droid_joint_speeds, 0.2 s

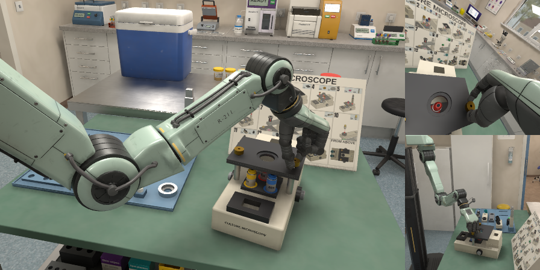R joints 62 32 86 -2 -80 2, 421 -607 171, 1 -1 -100, 43 -90 2, 7, tips 12 37 149, 26 73 151, 8 54 84, -14 50 75. Torso joints 743. Camera -233 -367 561, 89 -2 -45, -1 -100 3

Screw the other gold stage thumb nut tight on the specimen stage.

[0.00, 0.00, 0.00, 0.00, 0.00, 0.00, 1.00, 0.016, 0.001, -0.003, -0.009, 0.006, 0.001, 0.000, 0.000, 0.000, 0.000, 0.000, 0.000, 0.000]
